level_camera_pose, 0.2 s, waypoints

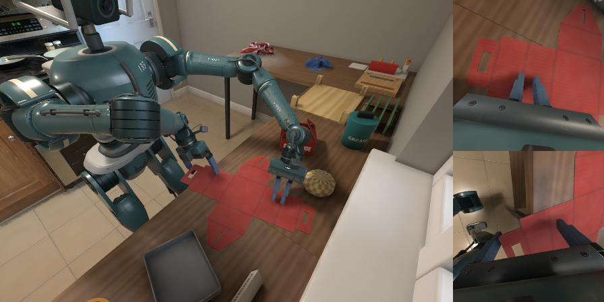R -95 582 560, 36 91 -18, 81 -41 -41, 110. L 159 566 420, -27 82 -50, -89 -1 46, 19. Base. Camera 583, -1 65 76, 100 2 0
R476645390536591482581459459110 L540642355473582450411499546019 B500500500

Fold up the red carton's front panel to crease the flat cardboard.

R479633390539590481581457459110 L540643355474583451411499545019
